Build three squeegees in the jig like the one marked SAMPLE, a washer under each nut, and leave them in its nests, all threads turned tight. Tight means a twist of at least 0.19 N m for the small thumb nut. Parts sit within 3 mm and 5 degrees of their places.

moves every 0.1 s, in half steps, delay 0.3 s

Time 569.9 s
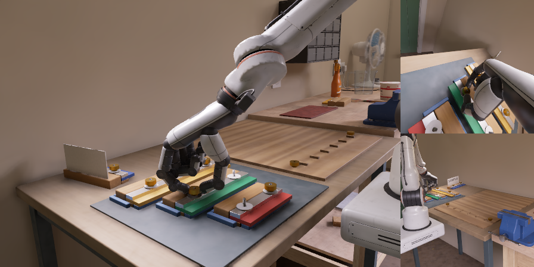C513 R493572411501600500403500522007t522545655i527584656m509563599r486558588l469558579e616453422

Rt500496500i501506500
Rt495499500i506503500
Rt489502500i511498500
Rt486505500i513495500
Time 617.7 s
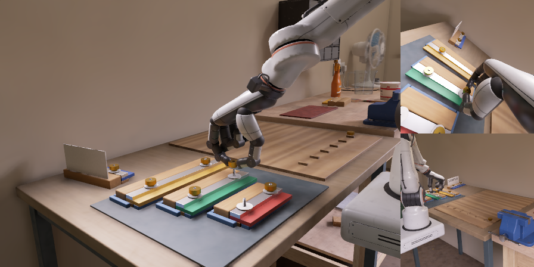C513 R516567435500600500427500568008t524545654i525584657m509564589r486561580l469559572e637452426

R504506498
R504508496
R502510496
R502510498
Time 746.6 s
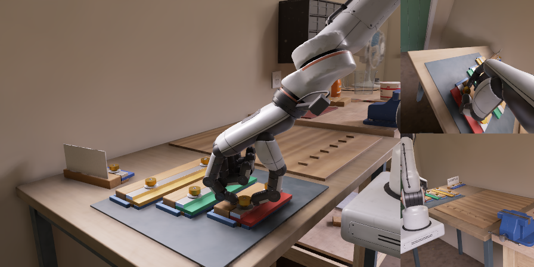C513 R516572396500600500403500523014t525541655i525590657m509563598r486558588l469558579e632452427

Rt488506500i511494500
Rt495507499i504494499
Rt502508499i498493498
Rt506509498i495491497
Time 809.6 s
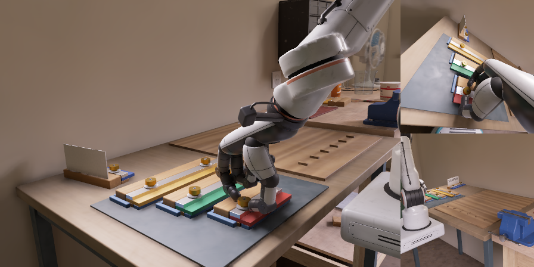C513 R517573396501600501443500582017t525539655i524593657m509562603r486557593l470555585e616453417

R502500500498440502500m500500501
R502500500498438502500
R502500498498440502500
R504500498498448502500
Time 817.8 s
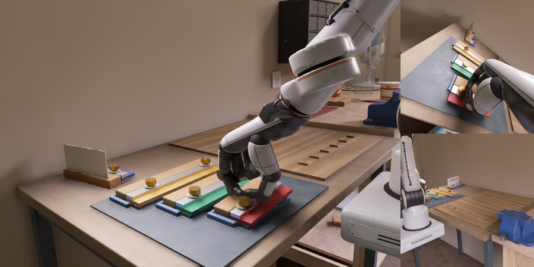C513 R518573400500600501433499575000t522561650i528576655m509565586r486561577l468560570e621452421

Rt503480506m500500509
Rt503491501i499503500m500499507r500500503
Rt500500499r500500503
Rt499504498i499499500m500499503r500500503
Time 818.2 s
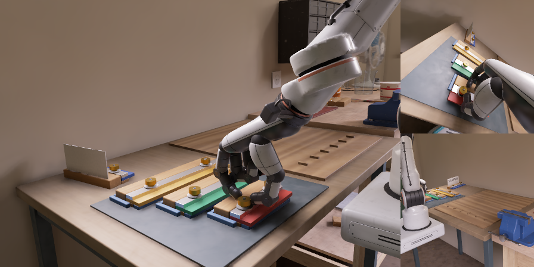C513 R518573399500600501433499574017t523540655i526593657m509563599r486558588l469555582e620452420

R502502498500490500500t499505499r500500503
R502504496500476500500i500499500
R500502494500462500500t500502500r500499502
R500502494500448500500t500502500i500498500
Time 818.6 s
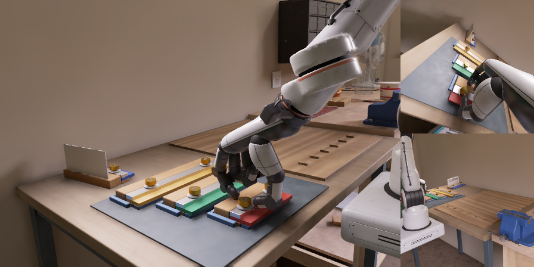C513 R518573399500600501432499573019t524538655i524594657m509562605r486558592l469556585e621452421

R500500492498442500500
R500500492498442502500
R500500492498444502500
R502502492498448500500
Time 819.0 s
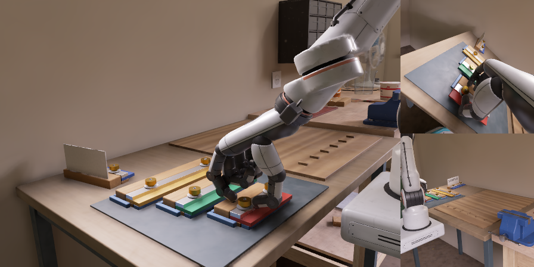C513 R517573398501600502412500548016t524540655i525593657m509562606r486557594l469556585e628452425

R502502492498456500500
R502502490498468500500
R502502490498474500500
R502502490498476502500
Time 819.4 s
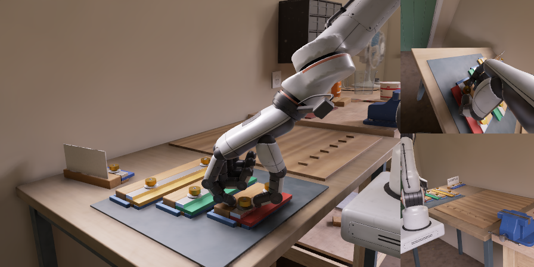C513 R517573396501600501400501509015t524541655i524592657m509562606r486557594l469556585e633452427

R502502490496476502500
R504502490498476500500
R504502490498478500500
R504500490498482500500
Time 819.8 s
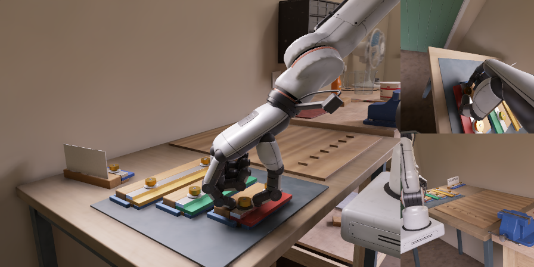C513 R516573395500600501401501488015t524541655i524592657m509562606r486557594l469556585e634452427

R504498490500490502500
R504498490
hold
hold
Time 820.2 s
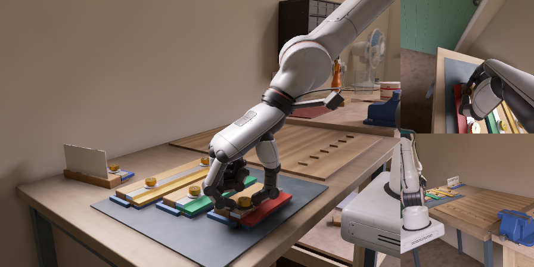C513 R516573395500600500404500473015t524541655i524592657m509562606r486557594l469556585e634452426

hold
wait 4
R506500494502500498500
R506500496504500498500
R506500496
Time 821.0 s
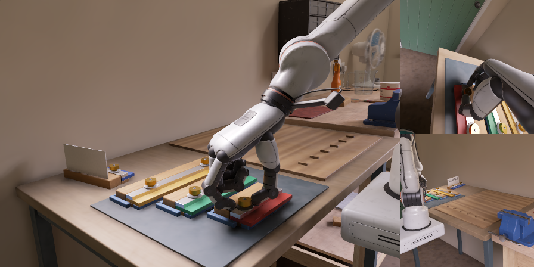C513 R516573395500600500404500472015t524541655i524592657m509562606r486557594l469556585e634452426

hold
hold
hold
Rt500503500i500495500
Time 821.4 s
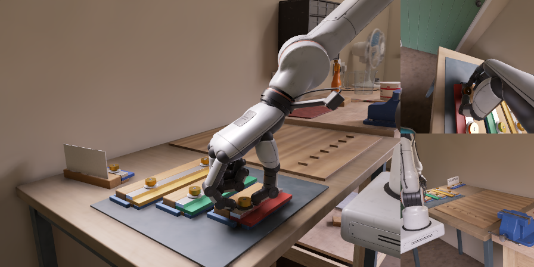C513 R516573395501600501404501472015t524541655i524592657m509562606r486557594l469556585e634452426

hold
Rt501503500i501495500
Rt500498500i501495500
Ri501495500
Ri500498500
Rt501509497i501493496m500500498r500500498l501500498
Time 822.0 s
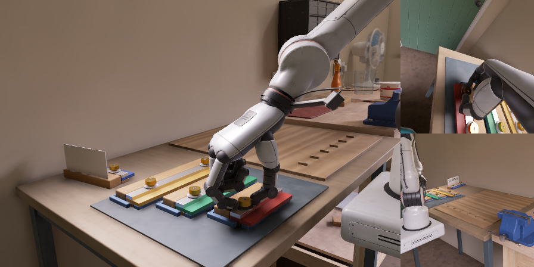C513 R516573396501600501404501472010t524543655i525587657m509562606r486557594l469556585e634452426

Rt502518493i503485491m500499495r500500496l501501496
Rt503524490i504479487r500500496
Ri504480489m500500495r500500496l501501496
Ri504480489m500500495r500500496l501501497
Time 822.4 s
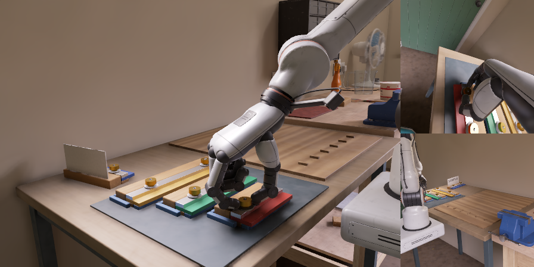C513 R516573395501600501404501472009t524543654i526584656m509562604r486557593l470556583e634452426

Rr500500496l501501497
Rt503522490i498480489m500500496r500501496l500501497
Rt504521491i497482491m500500496r499501496l500500497
Rm500500496r499501496l500501497
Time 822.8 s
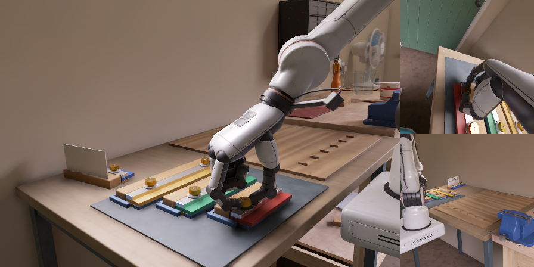C513 R516573395501600501404501472003t524547653i533581655m509561597r486557587l470557579e634452426

Ri504482490m500501496r499501496l500501497
R504502498500508498500
R504504498500516498500m500502498r500502498l500501498
R506506498500522498500
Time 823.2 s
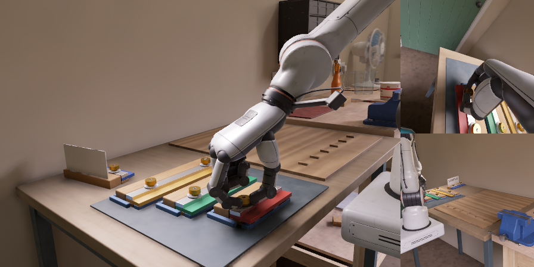C513 R516573395500600501404501472003t523547654i526581655m509561593r486558582l469558575e634452426

R506508498500524500500
R506508500502526500500t505521490m500501499r499502499
R504506502502526500500
R504506504500526500500
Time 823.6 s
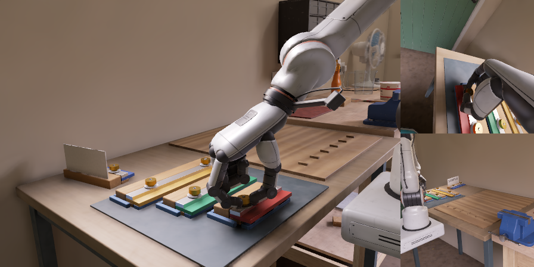C513 R516573395501600501402501483004t522547654i527581655m509563590r486559580l469560572e634452427

R504506506500526500500
R506506506502526500500
R506506508502526500500
R508510510500526500500
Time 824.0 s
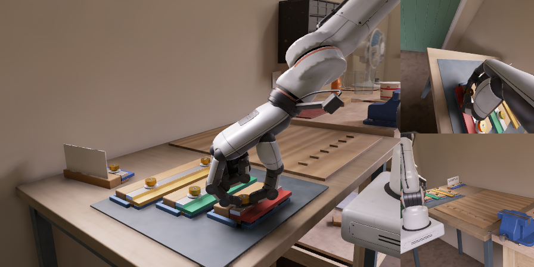C513 R516572394500600501400500500004t520547653i527580655m509564589r485561579l469560572e633452427

R510510510500526500500t500514495i502486493
R510510510500526498500
R509512512500526498500t501517494i503483492
R511512513500526498500
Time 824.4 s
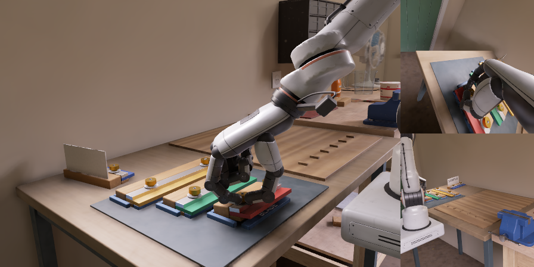C513 R516572394500600502402499518000t526553650i527577653m509564589r485561579l469560572e631452427

R511512515500526500500t501517493i503485492
R513512515498520500500t500516493i503486494
hold
Rt500517492i503485493
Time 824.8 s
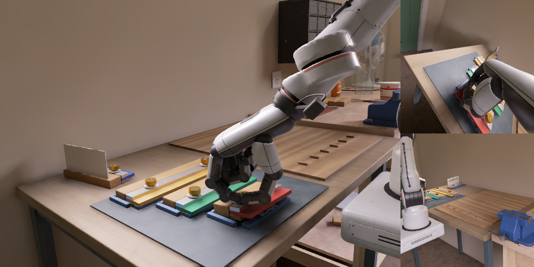C513 R515572394500600503406499535000t528557651i528572652m509564589r485561579l469560572e627452425

Rt500518491i503484492
hold
Rt500515492i503487493m500500501r500500501l501499501
Rt498503498i500501498m500500503r501497504l502497504
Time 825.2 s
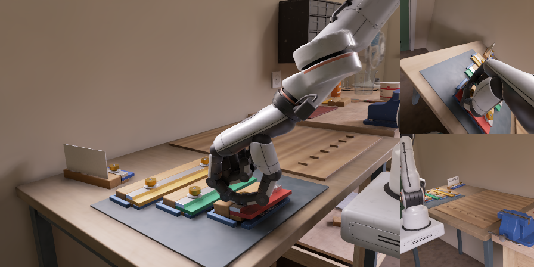C513 R515571394500600502408499540000t528557653i528571653m509564589r485561579l469560572e627452425

R515512515t497489501i498516502m500499509r500498507l501498506
Rt497483503i497521503m500498509r500498512l501498507
Rt496481504i496522504r500499509
Rt497484503i496519504m500500503r500499507l500499502
Rt499494500i499506501m499500507l500500502
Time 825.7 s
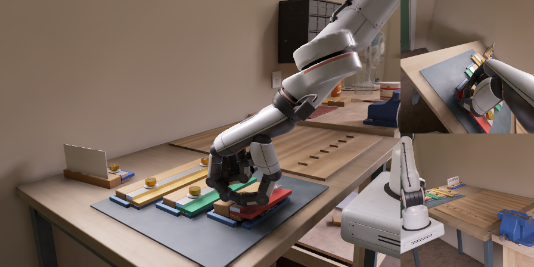C513 R515572394500600502408499540000t527555651i527576652m509563595r486558585l470557577e627452425

Rt500501499i500498500r500500501l500500502
R502502496500496500500t501504500i501495500l500500502
R502502498500486500500m500500501l500500502
R502502498500470500500l501500502
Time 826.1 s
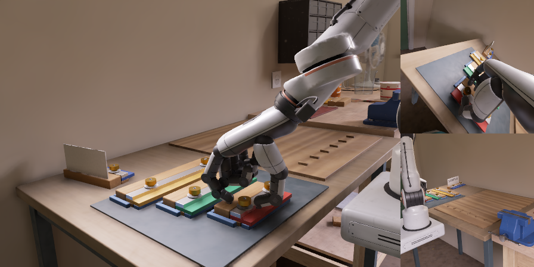C513 R517573396500600502409500541022t524537655i524597657m509562603r486557594l469556581e628452425

R504502498500456500500
R504504498498454500500l501499501
R504502496498460500500
R504504496498466500500
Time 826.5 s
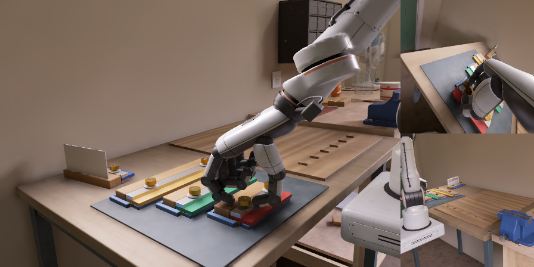C513 R516573396501600502403500526016t524541655i525593657m509562605r486557594l470556584e631452427

R504504494498470500500
R504502492498474500500
R504502492498476500500
R504502492498478500500
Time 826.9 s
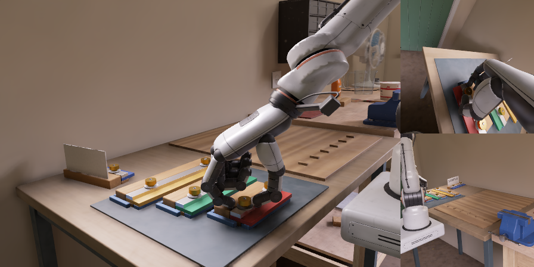C513 R516573395501600502400501496015t524541655i525593657m509562605r486557594l470555585e634452427

R504502492498478500500
R506500492498478500500
R504498494498478502500
R504498494500478502500
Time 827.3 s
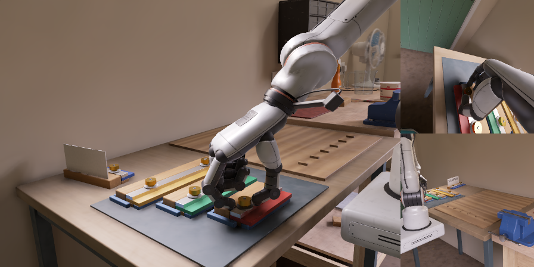C513 R516573395501600501402501478015t524541655i525593657m509562605r486557594l470555585e634452426

R504498494500486500500
hold
hold
R504498494500500500500
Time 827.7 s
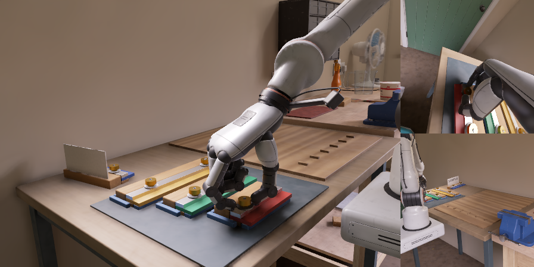C513 R516573396500600501407500462015t524541655i525593657m509562605r486557594l470555585e633452426

hold
hold
hold
hold
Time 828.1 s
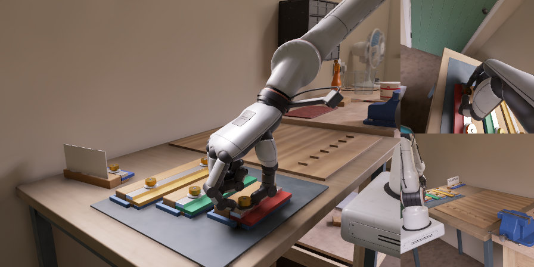C513 R516573395500600500408500461016t524540655i525593657m509562605r486557594l470555585e633452426

Rt500501499
hold
R504496496
R504490496
R504484496
R504476496
R506472496502504498500
R506476494500514498500
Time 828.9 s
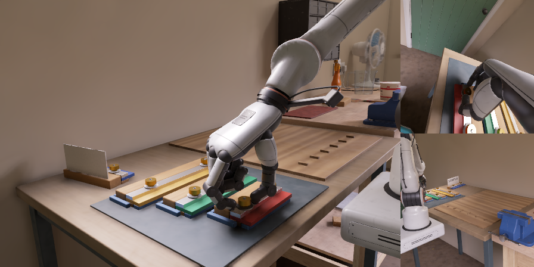C513 R516572395500600500408500461015t524541654i525593657m509562605r486557594l470555585e634452426

R506484492500524500500
R506494494502528500500
R506500494502528498500
R506502494502526498500
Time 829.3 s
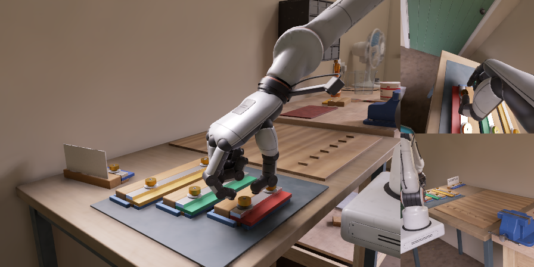C513 R516567395500600500405500468015t524541654i525593657m509562605r486557594l470555585e638453427

R506502496502528500500
R506502496502532500500
R504502496502534500500
R504502496502538500500
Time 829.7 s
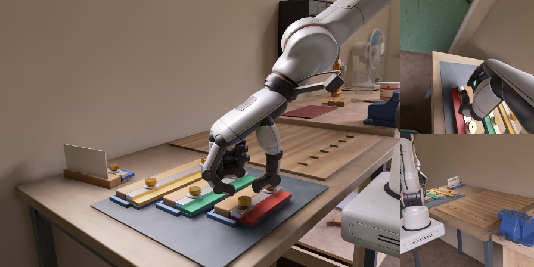C513 R516566396501600500401501488015t524541654i525593657m509562605r486557594l470555585e639453428

R506502498502544500500
R506502498502550500500
R506504496502552500500
R506504496502552500500
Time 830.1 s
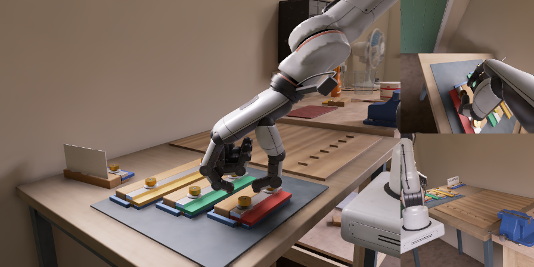C513 R516566396500600500401500516015t524541654i525593657m509562605r486557594l470555585e636452429

R506506498502552498500
R506504498502552498500
R506504498502552498500
R508504498502550498500
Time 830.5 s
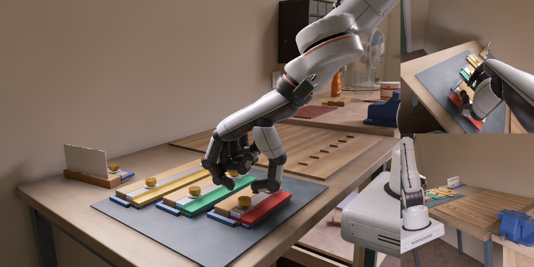C513 R516565396499600500415499553015t524541654i525593657m509562605r486557594l470555585e628452425

R506506498500546496500
R506508498500538496500
R506510498500522498500
R506510498500508498500
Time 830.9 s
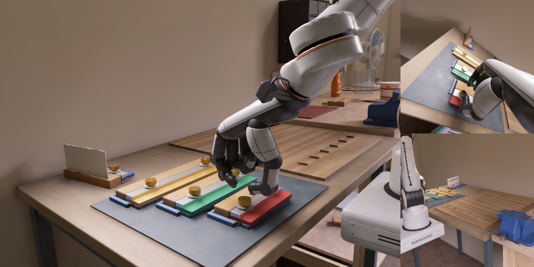C513 R517565396499600501441499581015t524541654i525593657m509562605r486557594l470555585e619452419

hold
hold
hold
hold
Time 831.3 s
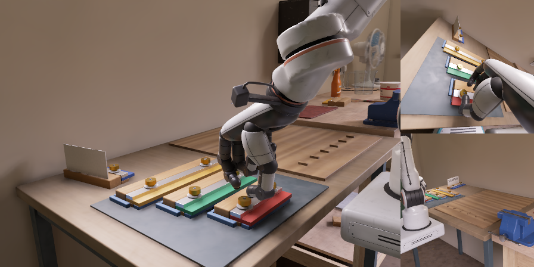C513 R517567396500600500454500589015t524541654i525593657m509562605r486557594l470555585e615453417

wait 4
R502504498
R502508498
R502514498
R504518498
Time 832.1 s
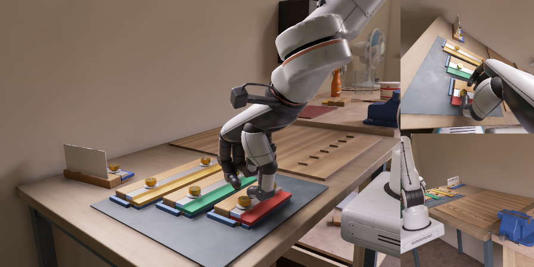C513 R517567396500600500454500589015t524541654i525593657m509562605r486557594l470555585e615453417

R504520500500502500500
R502518500
R502514498
R502510498
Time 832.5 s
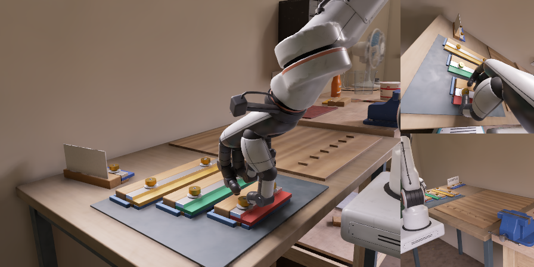C513 R517571396500600500454500589015t524541654i525593657m509562605r486557594l470555585e613453415

R504506498
hold
hold
hold
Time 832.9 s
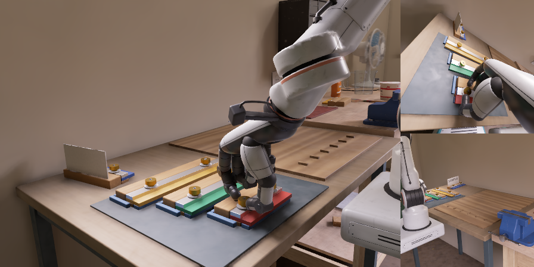C513 R517573396500600500454500589015t524541654i525593657m509562605r486557594l470555585e612454414

R502502500
R502504500t500502501i500497500
Rt500504501i500495500
Ri500495500
Rt500499500i501494500
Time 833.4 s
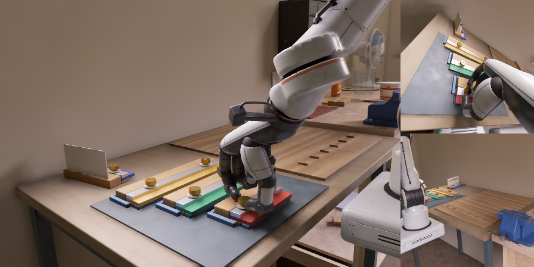C513 R517573396500600500454500589014t524541654i525592657m509562605r486557594l470555585e612454414

Rt500498499i501494499
Ri501494499
Rt500505498i500496498r500500499l500500499
Rt502515495i502489494m500500496r500500496l500501497
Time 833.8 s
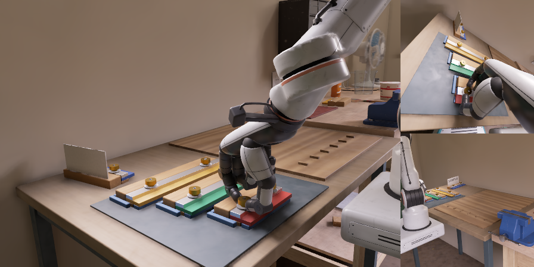C513 R517573396500600500455500589011t524542655i525587657m509562605r486557594l470555585e612454414

Rt502523491i503482489l501500496
Rt502523490i504480488m500500495r500500496l501501496
Rt502523490i504478488m500500495r500500496l501501496
Ri505478487r500500496
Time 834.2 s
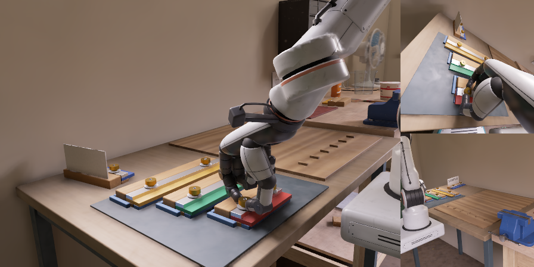C513 R517573396500600501455500589009t525544654i525585657m509562602r486557591l470556582e612454414

Rm500500496r500501496l500501497
Rm500500496r500501496l500501497
hold
Rt501517493i504482490m500500498r500500498l500500498
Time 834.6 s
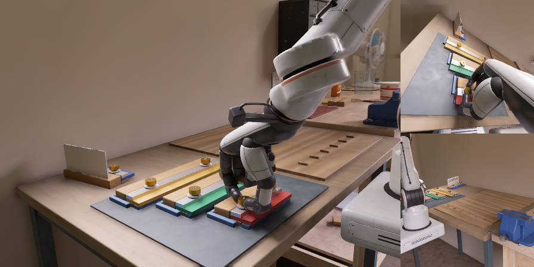C513 R517573396500600501455499589008t525545654i525586657m509562597r486557586l470557577e612454414

Rt500506498i501494497m500500501r500500501l500500501
R504504498t500499500i499500500m500500502r500500502
Rt500499500i499501500
Rt500498500i500502500
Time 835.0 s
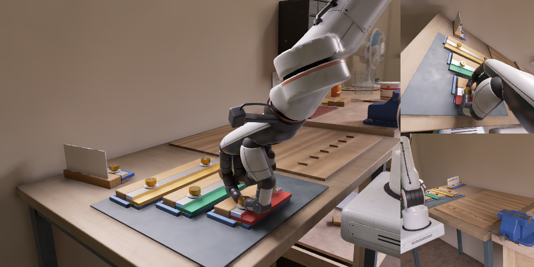C513 R517573396500600501455499589008t526544654i526586657m509562594r487557583l469558575e612454414

Rt500498500i500503500
Rt500496501i500504500
Rt500496500
hold
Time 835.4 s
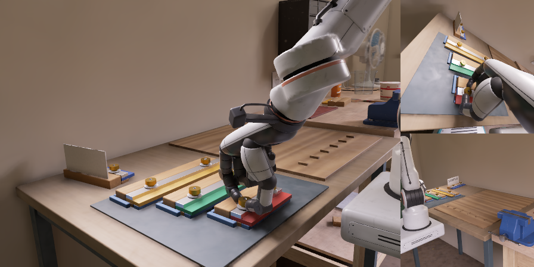C513 R517573396500600500455500589012t525542654i525588657m509562595r487558585l469558576e612454414

R502498500498500500500t500501499i499501500
R502496500t500503500
R504498500498500500500i500502499m500500503r500500503l500499502
R504500498m500500506r499500504
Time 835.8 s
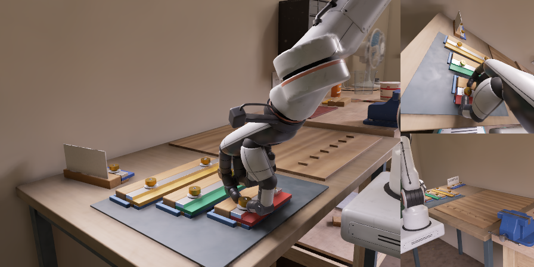C513 R517573396501600500454500589016t525539654i525591657m509562595r487558585l469558576e612454415

Rt499500500m500500506l500500502
Rr500500503l500500502
Rl501500502
hold
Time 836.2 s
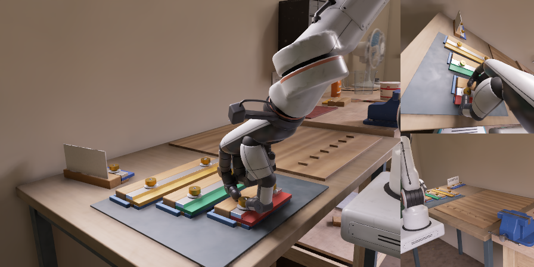C513 R517573396501600499454501589015t525541654i525593656m509562601r486557589l469557579e613453415

Rl501499501
Rl500499501
hold
Rt500502500i500498500m500500504r499500503l500499504
Rt500505500i500495500
hold
Rt500499500i501495500r500500501
Ri501495500
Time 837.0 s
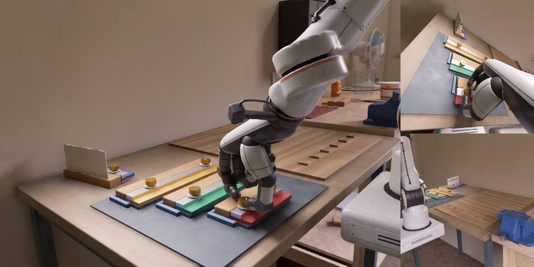C513 R517573396501600499454501589014t525542654i525592656m509561604r486557592l469555583e613453415

Ri501495500
Rt500503499i500497498r500500499l501500499
Rt501511496i501492495m500500496r500500496l501501497
Rt501514495i501490494m500499495l501501496
